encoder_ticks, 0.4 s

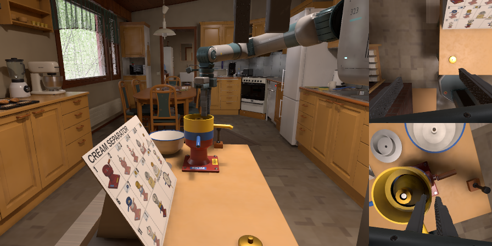R joints 70 68 -80 113 -101 84 -98, 514 -412 228, 0 0 -100, -60 -80 0, 20. L joints 105 54 -84 107 -76 105 -125, 554 320 494, 0 0 -100, 0 -100 0, 128. Torso joints 813. Base. Camera 674 667 449, -6 -97 -24, -100 6 -1
2840,2824,1133,3336,900,3004,934,20,3237,2663,1098,3264,1180,3240,626,128,813,0,0,2048

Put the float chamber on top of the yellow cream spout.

2911,2780,1171,3247,956,3088,881,20,3237,2662,1097,3262,1179,3240,625,128,813,0,0,2048
